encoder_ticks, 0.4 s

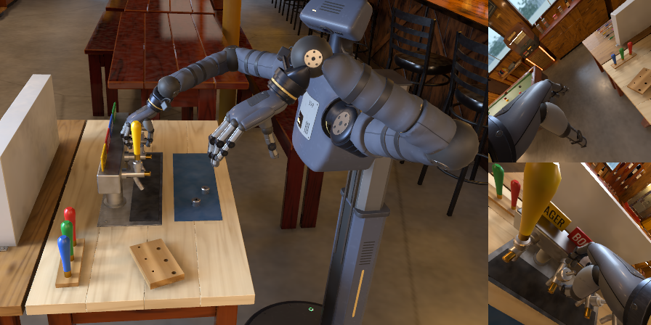R joints 78 62 -88 102 56 -56 49, 592 -304 195, 0 0 -100, 100 3 0, 44, tips 14 17 124, 24 76 125, 7 76 125, -10 41 64, -22 40 57. L joints 27 110 6 107 108 -81 18, 403 440 528, 0 0 -100, -100 0 0, 96, tips 15 12 123, 21 -106 124, 4 -106 125, -13 -107 122, -28 -104 102. Torso joints 769. Base. Camera 608 1285 969, -21 -86 -47, -98 20 6
2938,2748,1047,3205,2681,1411,2601,44,14,17,124,24,76,125,7,76,125,-10,41,64,-22,40,57,2359,3305,2119,3265,3280,1132,2257,96,15,12,123,21,-106,124,4,-106,125,-13,-107,122,-28,-104,102,769,0,0,2048

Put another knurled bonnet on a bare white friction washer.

2962,2797,1075,3326,2702,1352,2609,44,15,18,124,24,76,125,7,76,125,-10,40,65,-21,40,59,2356,3306,2121,3265,3281,1133,2257,96,15,12,123,21,-106,124,4,-106,125,-13,-107,122,-28,-104,102,769,0,0,2048
